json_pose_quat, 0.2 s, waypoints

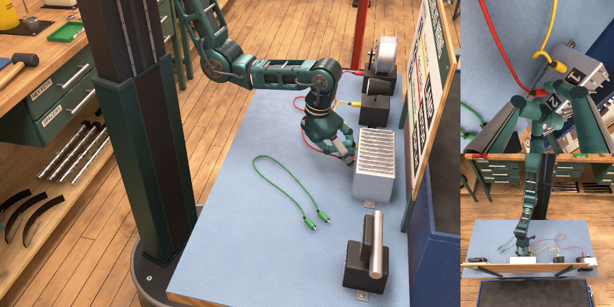R 528 54 54, 53 16 -83, 80 24 55, 32, tips 0 29 107, 19 11 152, -19 11 153. Base. Camera 772 -784 779, -45 63 -64, 84 54 -6
{"arm": {"position": [0.528, 0.054, 0.054], "rotation": [0.172, 0.570, 0.769, 0.232], "gripper": 0.032, "thumb": [0.000, 0.029, 0.107], "index": [0.019, 0.011, 0.152], "middle": [-0.019, 0.011, 0.153]}, "base": [0.000, 0.000, 0.000]}

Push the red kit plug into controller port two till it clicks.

{"arm": {"position": [0.515, 0.051, 0.054], "rotation": [0.175, 0.569, 0.768, 0.235], "thumb": [0.000, 0.029, 0.106], "index": [0.018, 0.011, 0.152]}}
